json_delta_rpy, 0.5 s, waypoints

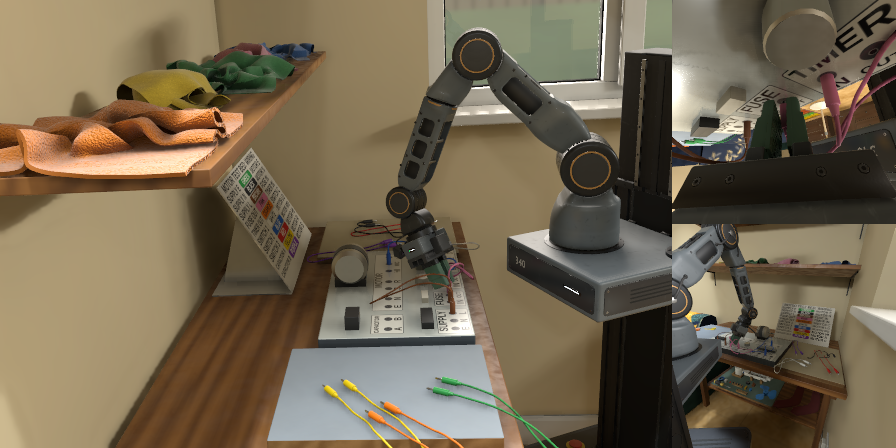R 333 -110 64, -21 44 -87, -90 -43 0, 10. Base. Camera 1025 1191 676, -32 -90 -31, -93 35 -6

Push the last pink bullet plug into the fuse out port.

{"arm": {"position": {"x": -0.3, "y": 0.5, "z": -6.9}, "rotation": {"roll": -0.4, "pitch": -0.1, "yaw": 0.0}, "grip": 0.21}}
